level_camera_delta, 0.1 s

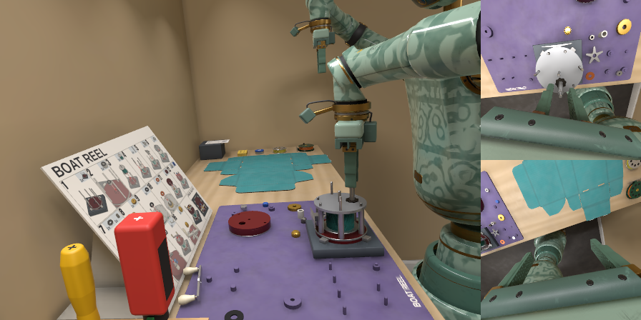R 276 -12 1112, 0 100 0, 19 0 98, 110. L 206 211 613, -1 100 0, 42 0 91, 28. Base. Camera 358, -2 24 97, 100 10 0

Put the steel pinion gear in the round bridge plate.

R500500500 L495468506500501500500 B500500500
